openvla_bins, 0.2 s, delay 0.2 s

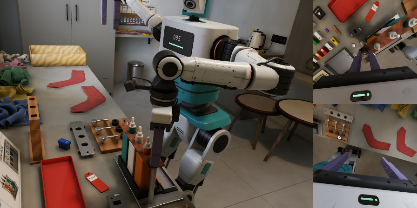R -217 -371 1213, -10 91 40, -54 -39 75, 128. L -2 146 709, -11 91 40, 4 -39 92, 27. Base. Camera 1362, 10 -91 -40

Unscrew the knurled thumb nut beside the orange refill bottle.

128 128 128 128 128 128 255 128 128 128 128 128 128 83 128 128 128
